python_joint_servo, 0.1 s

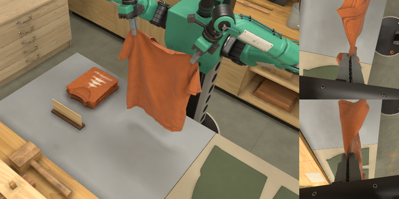R joints 126 32 -80 88 -54 100 -24, 516 -89 536, 6 29 -95, -100 -1 -7, 3. L joints 136 43 -95 90 132 -98 -35, 517 190 540, 8 -30 -95, -100 -1 -8, 3. Torso joints 592. Base. Camera 1434 567 1304, -60 -36 -72, -58 81 8
right.servo_j([2.192, 0.552, -1.403, 1.532, -0.949, 1.740, -0.411])
right.gripper.move(0.003)
left.servo_j([2.374, 0.745, -1.663, 1.564, 2.303, -1.716, -0.611])
left.gripper.move(0.003)
torso.move(0.592)
base.move(0.000, 0.000, 0.000)

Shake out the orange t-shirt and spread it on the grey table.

right.servo_j([2.284, 0.492, -1.413, 1.384, -1.101, 1.727, -0.559])
right.gripper.move(0.000)
left.servo_j([2.442, 0.676, -1.656, 1.416, 2.165, -1.685, -0.739])
left.gripper.move(0.005)
